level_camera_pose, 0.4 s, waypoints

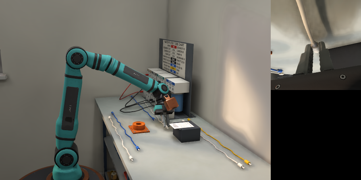R 184 594 1574, 12 79 -60, 98 0 20, 13. Camera 623, 0 24 97, 100 0 0
R546649644512579440598500520013

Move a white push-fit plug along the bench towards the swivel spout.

R536643607508578438599500512000
